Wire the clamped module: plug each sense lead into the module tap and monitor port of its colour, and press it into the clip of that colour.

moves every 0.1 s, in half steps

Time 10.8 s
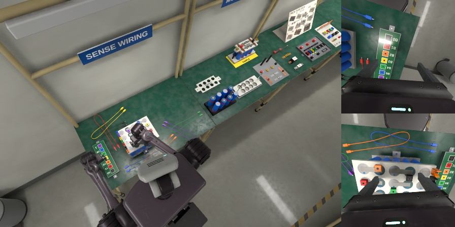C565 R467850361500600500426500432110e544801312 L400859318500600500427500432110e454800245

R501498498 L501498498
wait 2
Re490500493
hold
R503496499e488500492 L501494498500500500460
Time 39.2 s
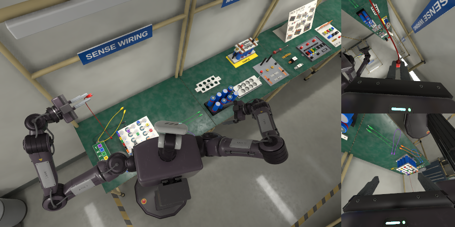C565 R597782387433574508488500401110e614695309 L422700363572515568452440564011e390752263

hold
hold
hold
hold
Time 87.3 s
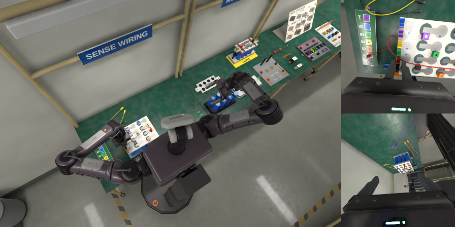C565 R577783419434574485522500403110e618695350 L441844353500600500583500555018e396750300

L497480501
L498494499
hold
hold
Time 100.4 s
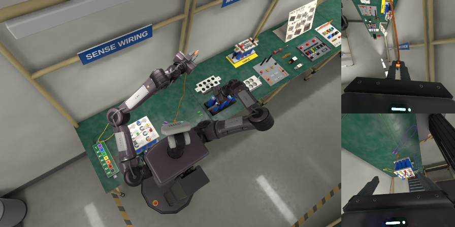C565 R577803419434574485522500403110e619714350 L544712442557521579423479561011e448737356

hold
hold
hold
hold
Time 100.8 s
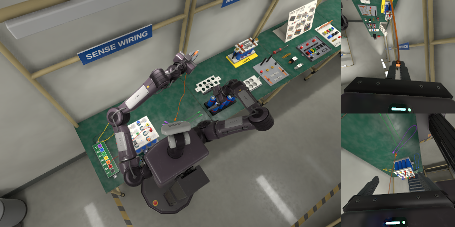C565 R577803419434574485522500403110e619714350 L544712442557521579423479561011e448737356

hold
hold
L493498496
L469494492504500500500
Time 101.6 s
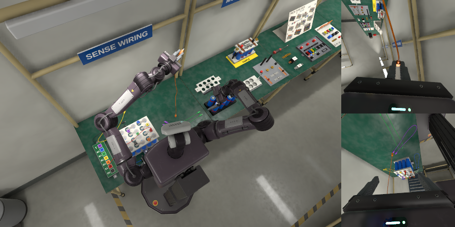C565 R577803419434574485522500403110e619714350 L520709440555514583422471556011e433741351

L367484485513496506500
L376496501505498503500
L383510519495502497500
L401524536482510488500
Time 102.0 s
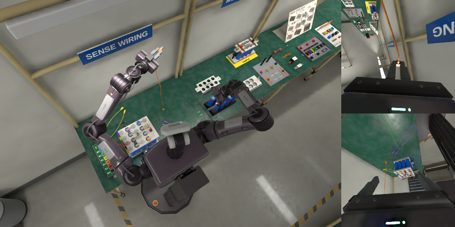C565 R577802418434574485522500403110e619715350 L493710442555514582422471556011e419748342

L416528538472516477500
L420514510474520467500
L418504480482518465500
L433544478496506488500e465544473
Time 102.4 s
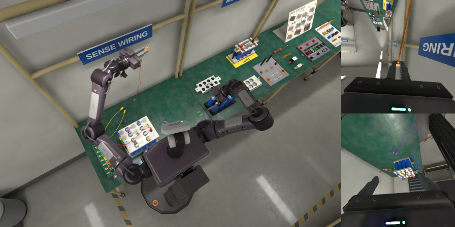C565 R577803419434574485522500403110e619715350 L476714444568513572427498569011e416754341

L459598490506492516500
L473622497509486527500
L469618492509488527500
L444596469506494516500
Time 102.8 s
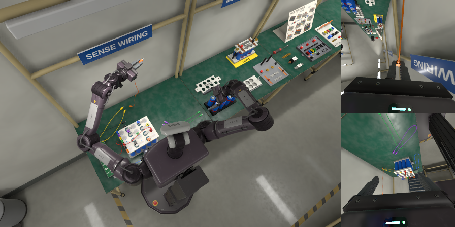C565 R577803419434574485522500403110e618715350 L468739442559520578424480562011e408767332

L415572443504500505500
L400564430
L401564429503502499500e468538403
L404562431
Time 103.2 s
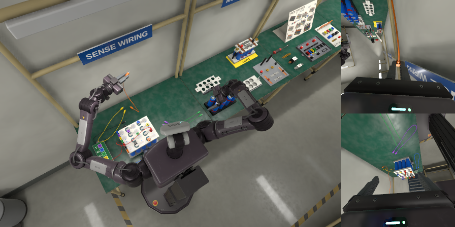C565 R576802418435574485522500403110e618714350 L447754428559518579424479562011e399779312

L405562434
L406564435502502501500
L405564434
L403564433503502499500
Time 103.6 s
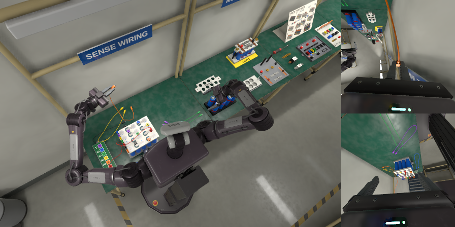C565 R577803419434574485522500403110e619714350 L426768414560518578425478562011e397783291

L403564433
L404564435
L404564435503500499500
L406564435503502499500
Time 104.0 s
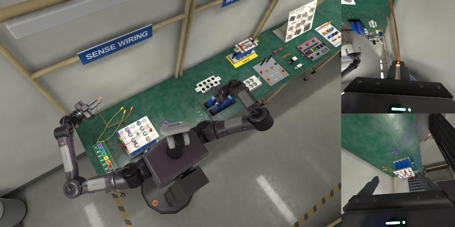C565 R577802418434574485522500403110e619714350 L404783400560516578425477562011e398783276

L414564435502502504500
L448552440510508521500
L487542446522514540500
L508538448529516555500
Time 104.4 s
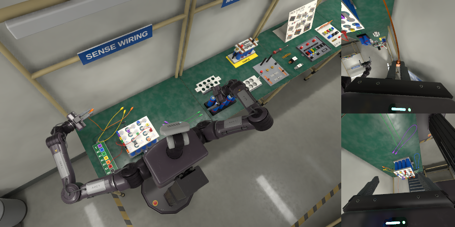C565 R576802418435574485522500403110e619714350 L395793389562518576434461564011e399779269

L511542443530518560500
L509542442531520563500
L506544442531520563500
L506544442532520561500
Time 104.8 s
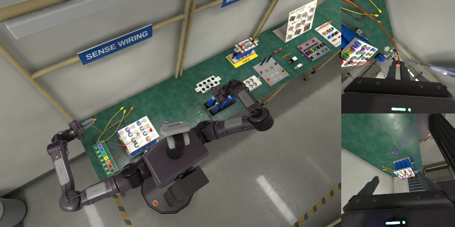C565 R576802418435574485522500403110e619714350 L396804375561531573475420555011e402772260

L507544441532524561500
L507542441530528560500
L509542442530530557500
L509544442530532557500
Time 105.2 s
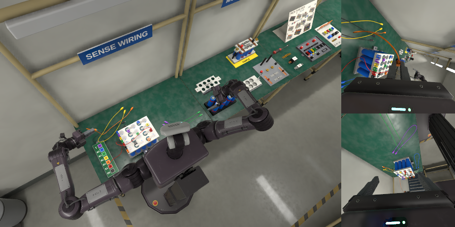C565 R576802418435574485522500403110e619714350 L398812364560540569518409537011e405766252

L506544442530532557500
L506542442530534557500
L507542441530534557500
L507542441528536556500e519478479
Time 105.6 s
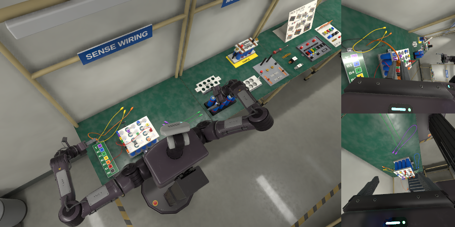C565 R576802418435574485522500403110e619714350 L399823350556552564566425504011e409759247

L507542441527538553500e516478486
L506542442527542551500e511474490
L507544441527544551500e510472495
L506544442527546551500
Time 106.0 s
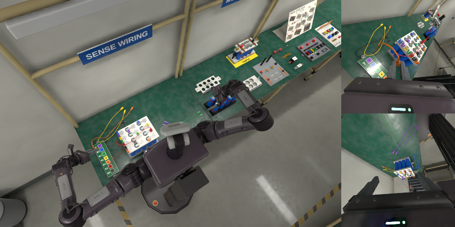C565 R576802418435574485522500403110e619715350 L400833337554561559584458467011e412754244

L505542441525546550500
L505546444522542547500
L504556453521536542500
L503586466517526530500
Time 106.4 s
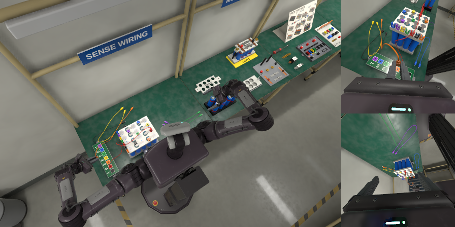C565 R577802418435574485522500403110e619714351 L401845326549568554578493438011e414748244

L502614478510518518500
L500620488505508510500
L500608496501502506500
L501582498
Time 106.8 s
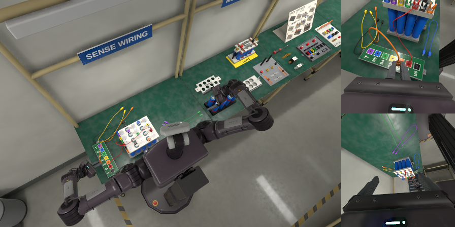C565 R576802418435574485522500403110e619714351 L401870324548570553575500433011e408760249

L502556497
L501526498
L503506499
hold
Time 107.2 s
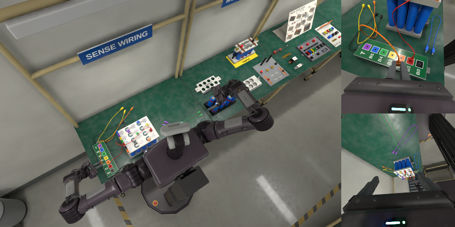C565 R576802418435574485522500403110e619714351 L401875324547570553575500434011e406766251

hold
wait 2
L502498501
L502498504
hold
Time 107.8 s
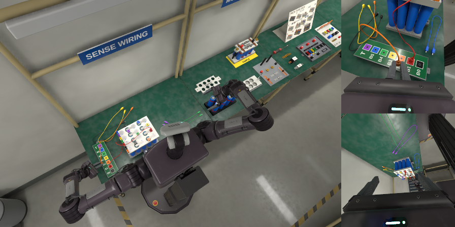C565 R576802418435574485522500403110e619714351 L401875325547570553575500434011e406766251

hold
L501498498
hold
L511500502
L530502510
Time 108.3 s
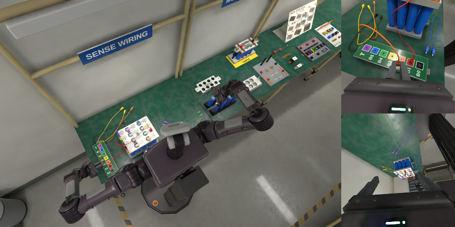C565 R576802418435574485522500403110e619714351 L402875325547570553575500434011e406766251

L540506516
L535512516499500502500
L524518511
L513518506
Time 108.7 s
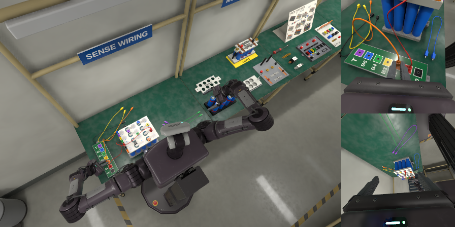C565 R577802418435574485522500403110e619714351 L409878329547571553575500434011e406767251

L504518500
L503522499
L501524498
L502528497
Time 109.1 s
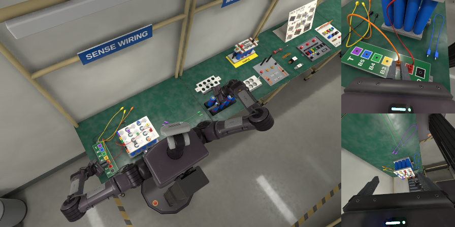C565 R577802418434574485522500403110e619714351 L409882329547570554575500433011e405771252

L502528497
L502526497
hold
hold
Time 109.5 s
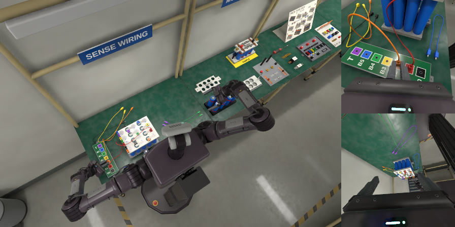C565 R577803418434574485522500403110e619714351 L409882329548569555575501433011e405772253

L502510497
L500498496
L500494496
hold
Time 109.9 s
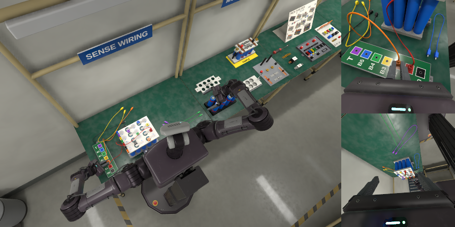C565 R576803419435574485522500403110e619715351 L409882329547570553575500434011e405771252

hold
hold
L499498497
L499500497500500500510
L499500497500500500507
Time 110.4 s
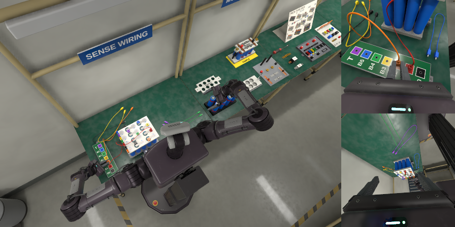C565 R577802418435574485522500403110e619714350 L409882329547570553575500434011e405771252

hold
hold
L500496496
L490474486498498499500
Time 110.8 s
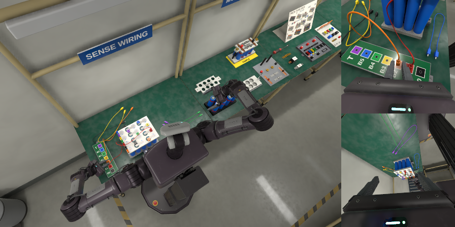C565 R576802418435574485522500403110e619714351 L409882329547570553575500434019e405771252

L478452479499496494503
L473442494496484483500
L476444518492470471500
L485460545492458461500
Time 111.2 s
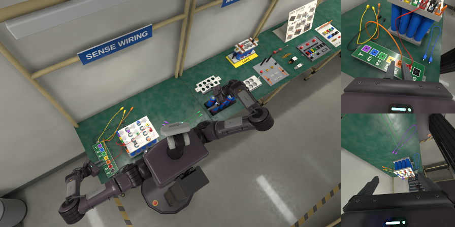C565 R577802418435574485522500403110e619714351 L404871328548567557582488444018e407764250

L491476566490452453500
L497486574487450451500
L497484574485452450500
L497484572480454449500
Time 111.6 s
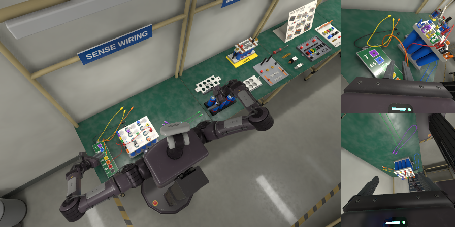C565 R576802418435574485522500403110e619714351 L402867343548555568586453478021e405770252

L497486572479456448500
L497486572477458447500
L497486572474458448500
L498488570472458448500
